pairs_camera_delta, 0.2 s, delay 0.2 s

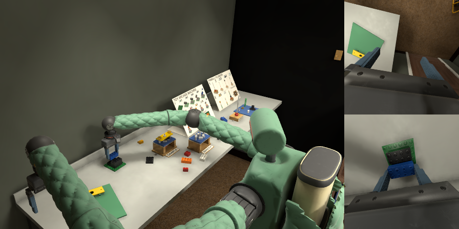R -360 242 1675, -1 91 42, -59 34 -74, 63. L -422 299 973, -2 91 42, -64 32 -70, 110. Base. Camera 1009, 2 -90 -43

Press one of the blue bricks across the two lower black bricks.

R: position x=-2 y=+18 z=+9 grip=-13 | L: position x=+0 y=+0 z=+0
